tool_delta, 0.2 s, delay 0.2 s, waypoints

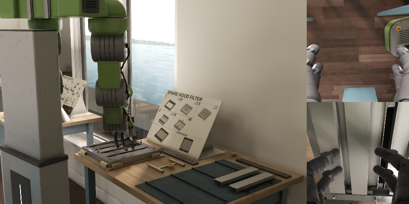R -136 571 1767, 3 100 -5, -59 6 80, 59, tips 18 -38 146, 18 37 147, -18 36 146, -18 -38 146. L -564 478 1988, 0 100 0, 55 0 -84, 126, tips 18 74 147, 18 -74 147, -18 -74 147, -18 74 147. Base. Camera 626, 0 20 98, 100 0 0

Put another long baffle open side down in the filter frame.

R469429498500500500501t500500500i500501500m500501500r500500500 L499501499500500499500 B500500500
